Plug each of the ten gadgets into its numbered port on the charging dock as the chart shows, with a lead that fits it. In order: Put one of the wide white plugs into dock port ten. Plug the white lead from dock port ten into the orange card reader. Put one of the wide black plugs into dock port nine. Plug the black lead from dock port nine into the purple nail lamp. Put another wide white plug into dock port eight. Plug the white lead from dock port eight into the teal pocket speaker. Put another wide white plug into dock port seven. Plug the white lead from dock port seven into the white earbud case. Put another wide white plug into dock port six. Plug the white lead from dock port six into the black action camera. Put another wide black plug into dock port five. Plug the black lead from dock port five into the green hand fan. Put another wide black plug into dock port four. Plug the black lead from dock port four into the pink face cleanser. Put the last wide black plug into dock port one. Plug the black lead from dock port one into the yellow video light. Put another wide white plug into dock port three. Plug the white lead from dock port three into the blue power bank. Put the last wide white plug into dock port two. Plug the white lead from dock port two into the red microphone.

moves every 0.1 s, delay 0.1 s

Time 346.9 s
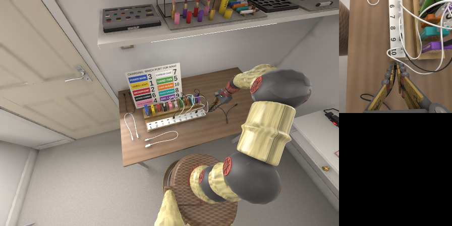C559 R582684369471595492473500596007e570554297

R499488487500500499500
R496481475501500497500
R490478464501500496500
R480479456501500495500
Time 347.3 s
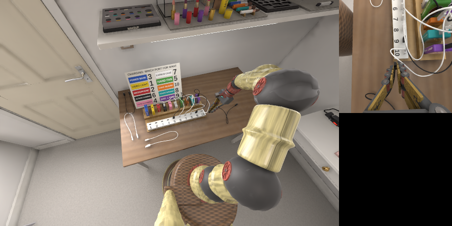C559 R582681363473596493473500596007e567550291

R471482455500500495500
R462485458500500495500
R455488463500500495500
R450489468501500495500
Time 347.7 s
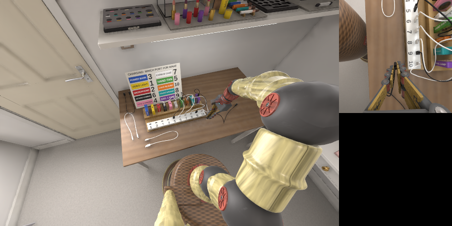C559 R571673346481598495474499596007e557541271

R447489473501500495500
R445489480501500496500
R443490486501501496500
R442491492501501496500
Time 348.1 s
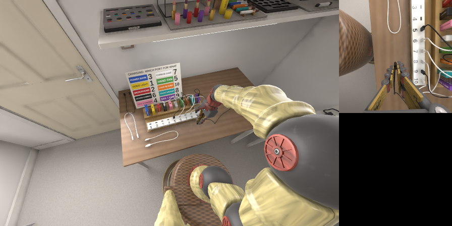C559 R549669335490599498474500596007e549537254

R442492497501500496500
R442493505501500496500
R443494512501500496500
R446498520501500496500
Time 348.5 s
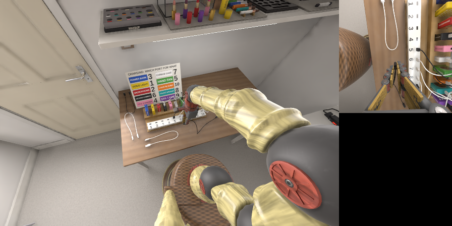C559 R524666334499600500474500597007e547536252

R451501526502500495500
R460506529502501495500
R469509528502501496500
R481512522502500497500
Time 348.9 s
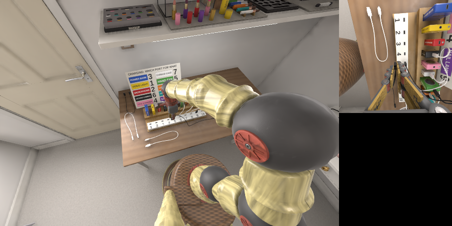C559 R504667344508600501475501597007e538538266

R490513516502500497500
R497512509
R501509505
R502505502
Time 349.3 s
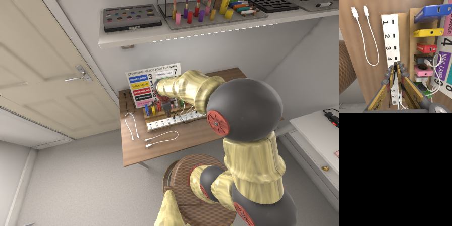C559 R499673351512599502475501597007e532542275

R501502500
R501500500
hold
hold
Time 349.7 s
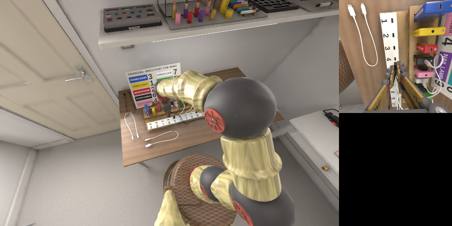C559 R499675352512599503475500597007e532543277

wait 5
R502499499
hold
hold
hold
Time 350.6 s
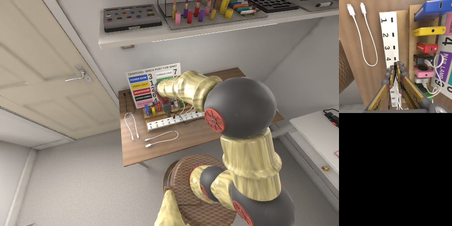C559 R499675352512599503475500597007e532543277

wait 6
R499502498
R498506498
R497510498500500501500
R497511498
R499510498
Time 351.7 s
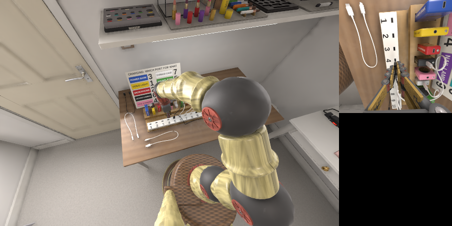C559 R498678351512599503476500597007e531544278

R501508498500499501500
R502506498
R502504499
R503502500
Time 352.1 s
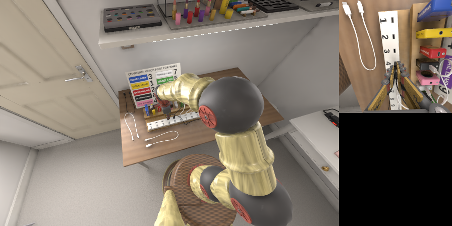C559 R498682351510599502475500597007e530545280

R503502500
R503502499
R502502499
R501503499
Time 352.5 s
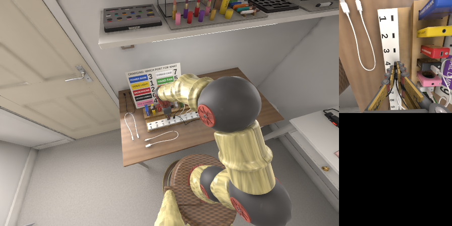C559 R499684351510599502475500597007e530546281

R501506499
R500509499
R500511499
R500510498
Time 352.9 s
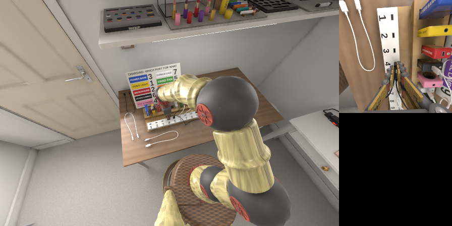C559 R498685352511599503475500597007e529546282

hold
hold
hold
R500504499
R500501499
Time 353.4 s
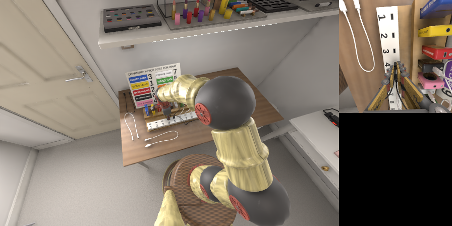C559 R498686352511599503475500597007e528547283

R500499499
R501497498
R500496499
hold
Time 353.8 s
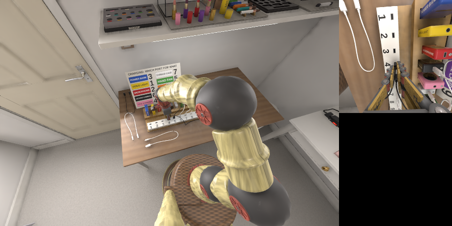C559 R499686351511599503475500597007e529546282

R500496499
hold
hold
R500497499
R500498499500500500519
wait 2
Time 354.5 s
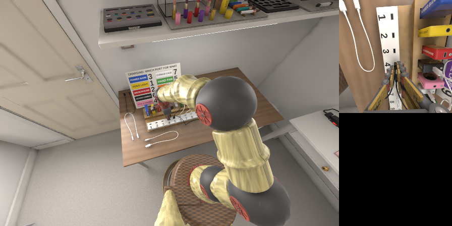C559 R499686351511599503475500597007e529546282

R501498499500500501500
hold
hold
hold
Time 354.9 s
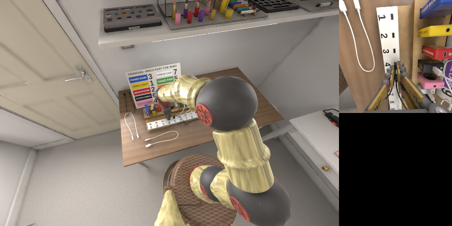C559 R499686351510599503475500597007e529546282

hold
hold
hold
R500499499
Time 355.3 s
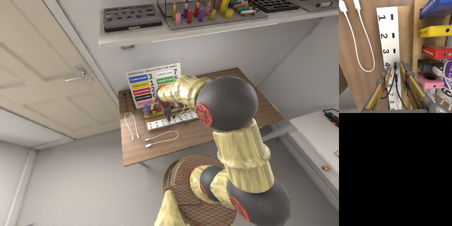C559 R499686351510599503475500597026e529546282

R496498498
R490497496
R484494495
R480493494
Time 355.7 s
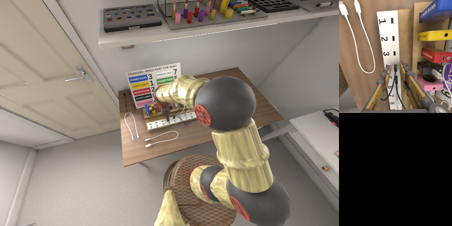C559 R496686350510599503475500597026e528546281

R479491494
R480489493
R485489495
R490491496
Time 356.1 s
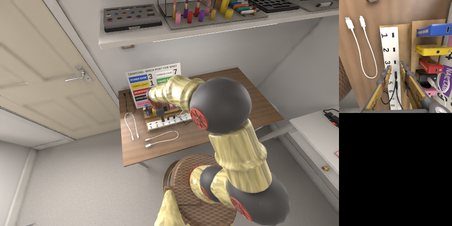C559 R487682348511599503475500597026e526546280

R495494498
hold
hold
hold
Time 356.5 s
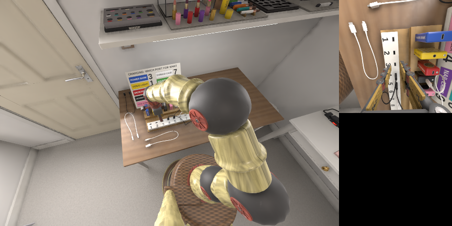C559 R485681348510599503475500597026e525545279

R501493499
R501486498
R501473499500498500500
R502462499500495500500
R506456500500489501500
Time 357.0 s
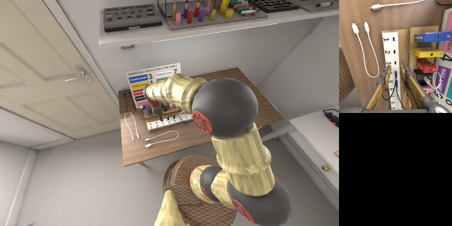C559 R485675347510599503474500597026e527543277

R512457499499482501500
R519463500499475501500
R525471502498471502500
R531480503498469502500
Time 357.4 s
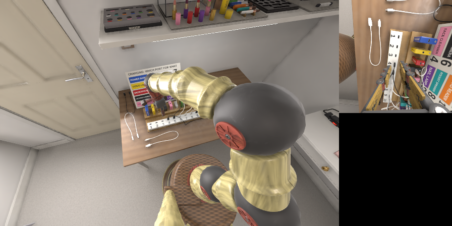C559 R489658348507600505451499587027e534537268

R534486503498468501500
R536491503498468501500
R538495503497468501500
R540498503497468500500
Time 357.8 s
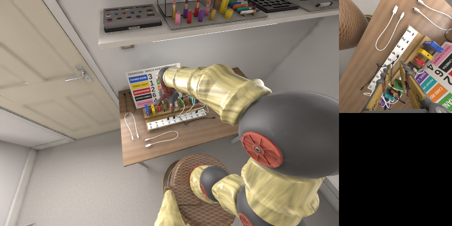C559 R502652350502600505417499556026e541535262

R540500503498469500500
R541501503499469500500
R542502503499469499500
R543504503499470499500
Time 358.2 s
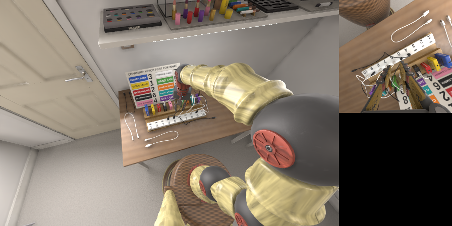C559 R519652351499600502401499513026e545534260

R542505504499470499500
R542506504499469499500
R543506504500469499500
R543507504500470499500
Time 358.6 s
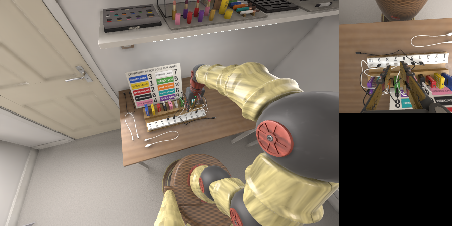C559 R537655353499600500405499469026e547535262

R542508504500470499500
R541510504500469499500
R541511503501469499500
R540512503501469499500
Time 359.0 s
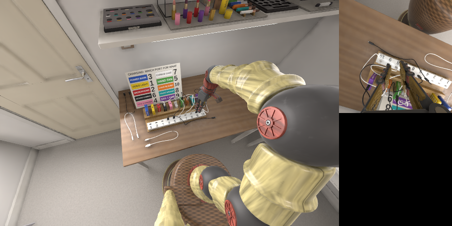C559 R554659355498600499428498431026e550536266

R539512503501469499500
R537514503500468499500
R535515504500469499500
R531518503501470499500
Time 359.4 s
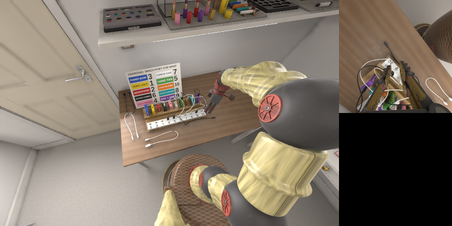C559 R571664357498600500466499406026e554537272

R526518502501473499500
R520517501501480499500
R514515501500486499500
R507512500500493499500
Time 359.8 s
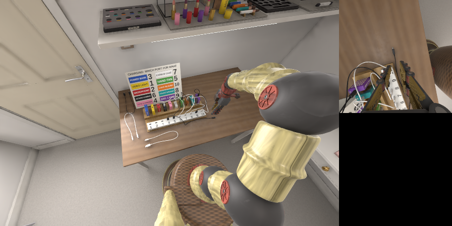C559 R582672358499600500503500400026e558540278

R503507500
R501502499501500499500
Re499504500
hold
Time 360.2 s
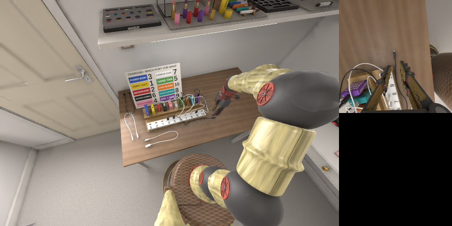C559 R584676358499600500510500400026e559542280

hold
hold
hold
hold
